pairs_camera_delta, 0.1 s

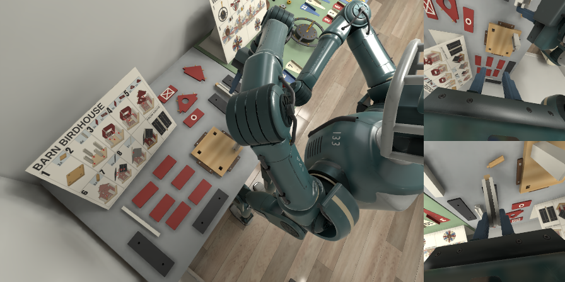R 159 -135 805, -51 5 86, -60 70 -40, 23. L 83 -145 625, -34 63 69, 79 59 -15, 36. Base. Camera 819, 10 -37 -92

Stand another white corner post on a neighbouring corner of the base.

R: position x=-33 y=+17 z=-14 rotation rx=+6.1 ry=-6.3 rz=+2.7 grip=-23 | L: position x=+0 y=+0 z=+0 | base forward=+0 left=+0 turn_left=+0.0
